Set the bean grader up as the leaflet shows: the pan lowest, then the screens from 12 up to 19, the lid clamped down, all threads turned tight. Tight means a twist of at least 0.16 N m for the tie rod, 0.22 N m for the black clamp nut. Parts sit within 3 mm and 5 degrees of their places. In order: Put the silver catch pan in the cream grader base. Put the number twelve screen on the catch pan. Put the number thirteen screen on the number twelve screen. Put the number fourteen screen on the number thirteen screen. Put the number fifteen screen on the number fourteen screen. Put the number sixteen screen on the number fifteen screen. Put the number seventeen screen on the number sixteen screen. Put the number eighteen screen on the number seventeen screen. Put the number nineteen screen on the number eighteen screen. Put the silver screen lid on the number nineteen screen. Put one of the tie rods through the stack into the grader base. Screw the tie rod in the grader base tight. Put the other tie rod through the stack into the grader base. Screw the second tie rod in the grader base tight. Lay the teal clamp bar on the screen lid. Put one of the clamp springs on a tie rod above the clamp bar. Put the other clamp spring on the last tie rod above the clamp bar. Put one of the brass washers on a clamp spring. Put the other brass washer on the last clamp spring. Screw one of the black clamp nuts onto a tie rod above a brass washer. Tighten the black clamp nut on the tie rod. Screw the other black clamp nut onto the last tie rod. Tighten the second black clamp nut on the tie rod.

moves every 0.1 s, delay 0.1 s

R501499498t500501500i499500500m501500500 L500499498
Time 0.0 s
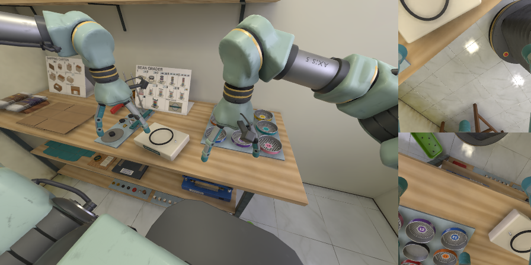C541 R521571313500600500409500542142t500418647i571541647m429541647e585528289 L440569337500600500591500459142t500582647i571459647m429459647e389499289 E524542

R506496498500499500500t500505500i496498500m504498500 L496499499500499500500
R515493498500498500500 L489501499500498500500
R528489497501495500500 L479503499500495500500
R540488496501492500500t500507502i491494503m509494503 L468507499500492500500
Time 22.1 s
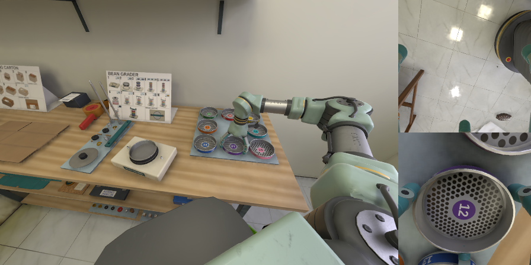C542 R546626362500600500462500408113t500434648i556532648m444532648e604556324 L356581235500600500576501565142t500582647i571459647m429459647e378510169 E477543

R501485500
R499473499
R494465498
R482460495
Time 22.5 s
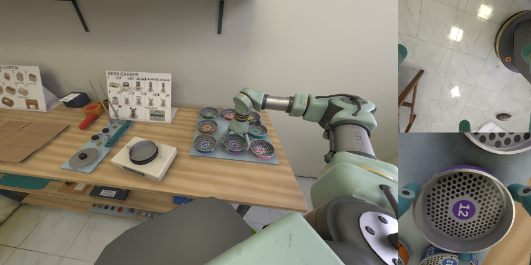C542 R546621362500600500462500408113t500434648i556532648m444532648e604554324 L356581235500600500576501565142t500582647i571459647m429459647e378510169 E477543

R465458493
R449459491
R439462489e456480525
R435467488e449478525
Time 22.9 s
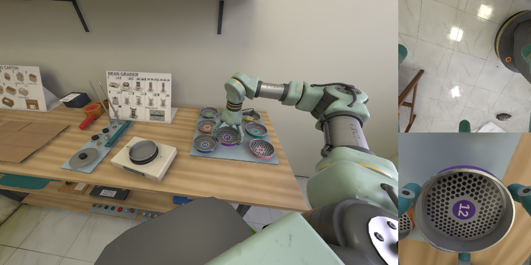C542 R530605360500600500462500408113t500434648i555532648m444532648e594546331 L356581235500600500576501565142t500582647i571459647m429459647e378510169 E477543

R433470487e445480523
R432474487
R432477487
R431482487
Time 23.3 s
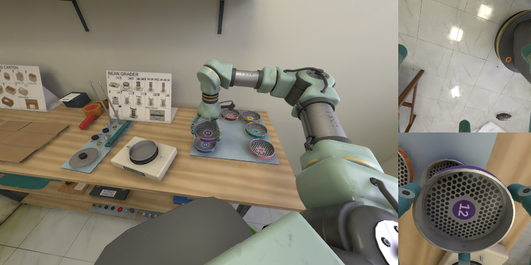C542 R505595356500600500462500408113t500434648i556532648m444532648e573539339 L356581235500600500576501565142t500582647i571459647m429459647e379510169 E477543

R430486487
R430491487
R430495487
R432500487
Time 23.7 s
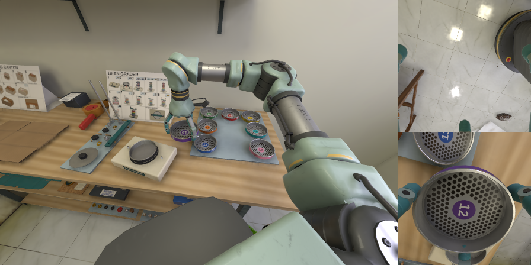C542 R479592351501600499462500408113t500434648i556532648m444532648e548537341 L356581235500600500576501565142t500582647i571459647m429459647e379510169 E477543

R433503488
R436507488
R439509489
R446512490
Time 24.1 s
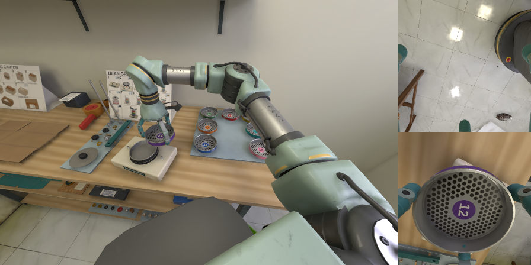C542 R455594347501600499462500408113t500434648i556532648m444532648e525538338 L356581235500600500576501565142t500582647i571459647m429459647e379510169 E477543

R453515491
R463519493
R474522494
R485522496
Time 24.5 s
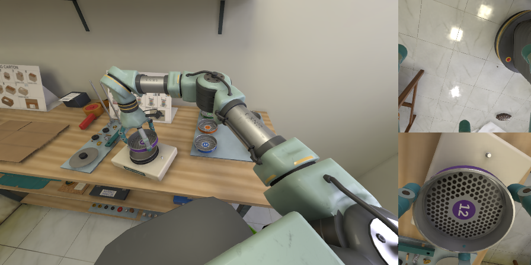C542 R440601345501600499462500408113t500434648i556532648m444532648e509543333 L357581235500600500576500565142t500582647i571459647m429459647e380510169 E477543

R494519498
R499513499
hold
hold
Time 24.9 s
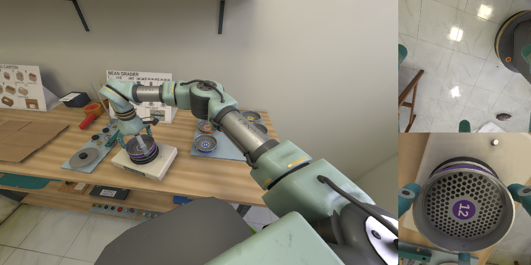C542 R438607345500600500462500408113t500434648i556532648m444532648e507547333 L357581235500600500576500565142t500582647i571459647m429459647e379510169 E477543

hold
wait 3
R503498500
hold
hold
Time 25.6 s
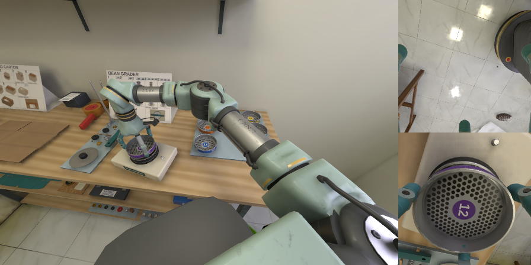C542 R438607345500600500462500408113t500434648i556532648m444532648e507547333 L356581235500600500576500565142t500582647i571459647m429459647e379510169 E477543

hold
R502502499
R502506499
R502509500
R502508500i484491501m517493501
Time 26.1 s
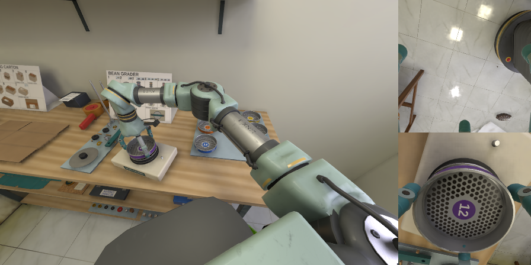C542 R438609345500600500462500408113t500434648i556532648m444532648e508547333 L356581235500600500576500565142t500582647i571459647m429459647e379510169 E477543

R502505500
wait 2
Rt500507501i487493501m512494501
Rt500502500i496498500m504498500
R501498499t500499500i501500500m499500500
R501496499t500498500i502501500m498501500
R501488499t500497500i503502500m497502500
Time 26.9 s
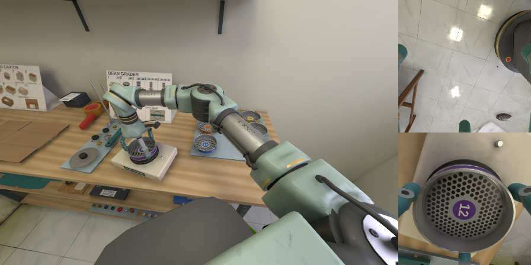C542 R438611345500600500462500408116t500433648i557532647m444533648e508549333 L356581235500600500576500565142t500582647i571459647m429459647e379510169 E477543

R503479500t500496500i503502500m497502500
R511469502t500493499i506504500m494504500
R522464505500501500500i506504499m494503499
R538464509m495503499
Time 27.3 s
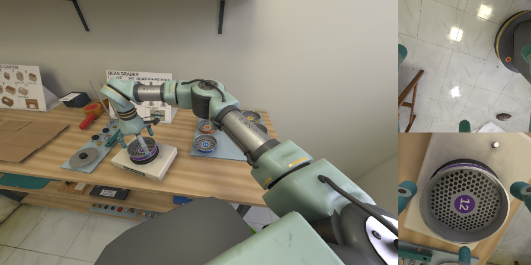C542 R439605345500600500462500408125t500428648i561534647m439535648e509545333 L357581235500600500576500565142t500582647i571459647m429459647e379510169 E477543

R551469514500502500500
R561477517500502500500e554491517
R565484518500502500500i501501500e558496515
R567493518500502500500e561500512
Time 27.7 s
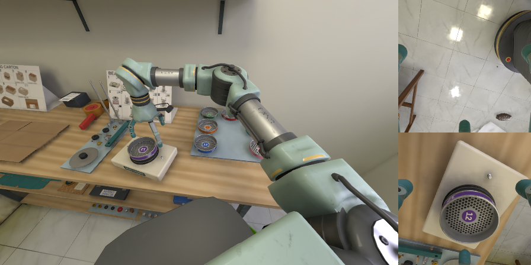C542 R458593351500600500459500409135t500424647i565537646m435538647e531538340 L357581235500600500576500565142t500582647i571459647m429459647e379510169 E477543

R568501518500502500500e561501508
R567510518499503500500
R566517518
R563525518499502499500
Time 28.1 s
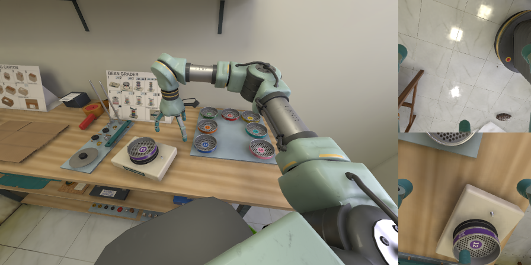C542 R482594357499600500457500410135t500424647i566538646m435538647e554540342 L356581235500600500576500565142t500582647i571459647m429459647e379510169 E477543

R560531517500502499500
R553534514
R545535512500502500500
R533533509
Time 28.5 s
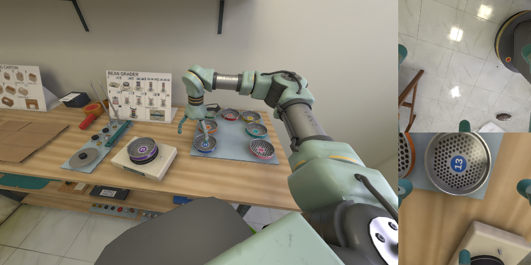C542 R500604363500600500455500411135t500424647i566538646m435538647e567545341 L356581235500600500576500565142t500582647i571459647m429459647e379510169 E477543

R522531505
R511524502
R505518501
R502509500
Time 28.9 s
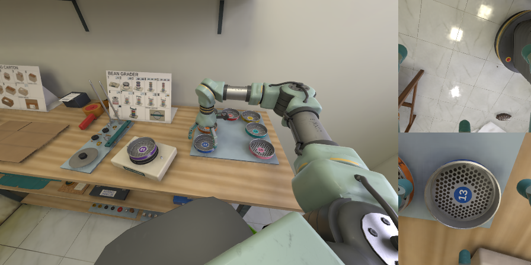C542 R509616365500600499454499411135t500424647i566538647m435538647e575552339 L356581235500600500576500565142t500582647i571459647m429459647e379510169 E477543

hold
hold
hold
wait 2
R500499499
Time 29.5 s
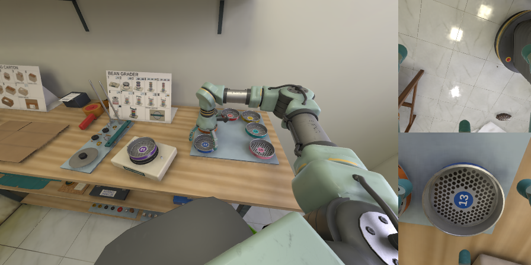C542 R510618365500600500454500411135t500424647i566538647m435538647e575553339 L356581235500600500576500565142t500582647i571459647m429459647e379510169 E477543

hold
hold
hold
R501505500
R501510500
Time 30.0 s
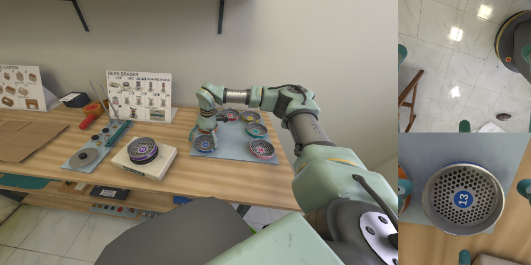C542 R510618365500600500454500411135t500424647i566538647m435538647e575553339 L356581235500600500576500565142t500582647i571459647m429459647e379510169 E477543

R501516500
R501517500
R501514500
R501510499
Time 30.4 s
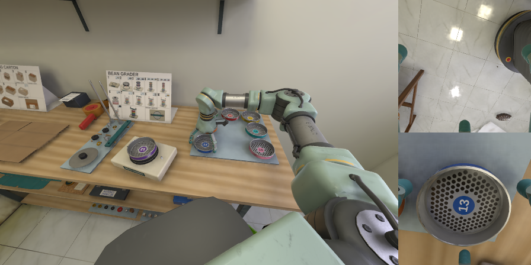C542 R510624366500600499454499411135t500424647i566538647m435538647e574556339 L356581235500600500576500565142t500582647i571459647m429459647e379510169 E477543

R501505499
hold
hold
hold
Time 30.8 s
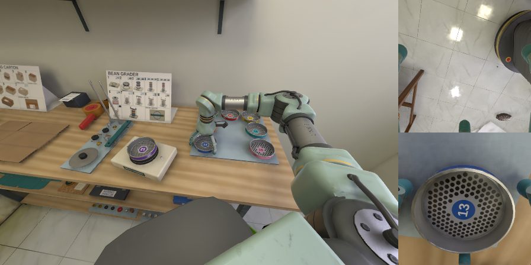C542 R510627365500600500454500411135t500424647i566538647m435538647e574558339 L356581235500600500576500565142t500582647i571459647m429459647e379510169 E477543

Rt500505500i496498500m503498500
Rt500512500i489494500m510494500
Rm510494500
Rt500508500i490494500m510495500
Rt500493500i500499500m499500500
Rt500499501i493496501m506496501
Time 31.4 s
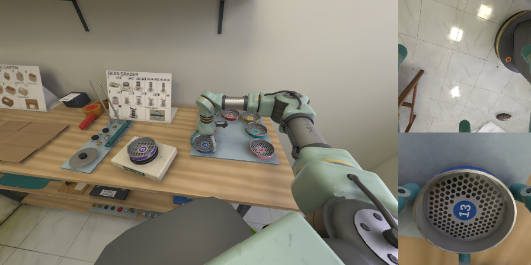C542 R510627365500600500454500411115t500434647i557533646m443533647e574558339 L356581235500600500576500565142t500582647i571459647m429459647e379510169 E477543

Rt500506501i486492501m513493501
Rt500513502i480489501m520489501
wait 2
R501497500
R501489500
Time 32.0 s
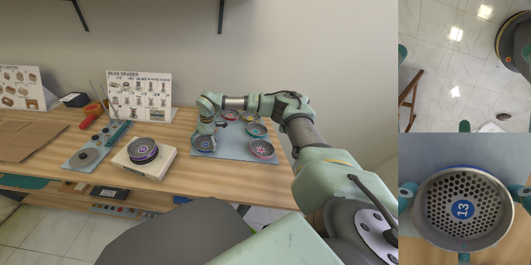C542 R510626365500600500454500411113t500432648i555531647m445531647e574558339 L356581235500600500576500565142t500582647i571459647m429459647e379510169 E477543

R501478499t500512501m517491500
R496464498
R489454495
R474449491501499500500
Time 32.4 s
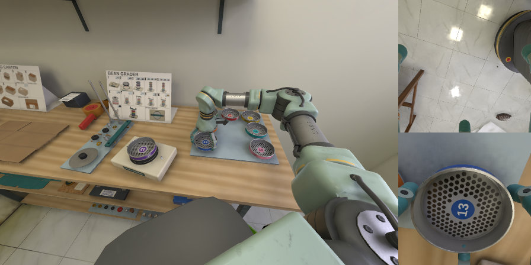C542 R509618365500600500454500411113t500432648i555531647m445531647e574552339 L356581235500600500576501565142t500582647i571459647m429459647e379510169 E477543

R460448487500498500500
R449451484
R443455482500498500500
R439461481500498500500
